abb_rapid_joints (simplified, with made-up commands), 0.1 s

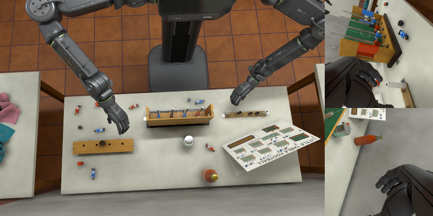R joints 103 81 -123 120 54 -27 -13, 503 -319 988, 50 -28 -82, 50 87 1, 51, tips 12 8 104, 18 71 105, 3 71 105, -10 71 103, -23 73 92. L joints 53 67 -122 104 -84 -24 104, 365 257 745, 53 3 -85, -28 95 -14, 42, tips 13 -12 105, 18 -67 105, 3 -67 105, -10 -67 102, -24 -69 92. Torso joints 772. Base. Camera 649 -140 1946, -21 1 -98, 5 100 0
T_ROB_R: MoveAbsJ [103.4,81.5,-122.6,119.8,54.3,-26.8,-13.3], v10, fine, tool0;
T_ROB_R: g_MoveTo 50.5;
T_ROB_R: Set_thumb [12.5,7.7,104.4];
T_ROB_R: Set_index [18.2,70.7,105.0];
T_ROB_R: Set_middle [2.8,70.9,105.1];
T_ROB_R: Set_ring [-10.1,70.8,102.6];
T_ROB_R: Set_little [-23.0,73.1,91.7];
T_ROB_L: MoveAbsJ [53.5,67.3,-121.6,104.3,-83.9,-24.3,104.0], v10, fine, tool0;
T_ROB_L: g_MoveTo 41.9;
T_ROB_L: Set_thumb [12.9,-12.3,104.7];
T_ROB_L: Set_index [17.8,-66.8,104.9];
T_ROB_L: Set_middle [2.8,-66.8,105.1];
T_ROB_L: Set_ring [-10.2,-66.8,101.8];
T_ROB_L: Set_little [-23.7,-68.9,92.1];
Set_torso [771.6];
Set_base [0.0,0.0,0.0];

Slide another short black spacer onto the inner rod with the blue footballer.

T_ROB_R: MoveAbsJ [103.4,81.4,-122.6,119.8,54.3,-26.8,-13.3], v10, fine, tool0;
T_ROB_R: g_MoveTo 50.8;
T_ROB_R: Set_thumb [12.8,7.3,104.0];
T_ROB_R: Set_index [18.2,70.8,105.0];
T_ROB_R: Set_middle [2.9,71.0,105.0];
T_ROB_R: Set_ring [-10.1,71.0,102.6];
T_ROB_L: MoveAbsJ [58.0,68.4,-121.5,97.2,-87.9,-15.1,121.1], v300, fine, tool0;
T_ROB_L: Set_thumb [13.1,-12.4,104.7];
T_ROB_L: Set_index [17.7,-67.1,104.7];
T_ROB_L: Set_middle [2.8,-66.9,105.0];
T_ROB_L: Set_ring [-10.3,-66.6,101.8];
T_ROB_L: Set_little [-23.6,-68.9,92.1];
Set_base [0.1,0.0,0.0];
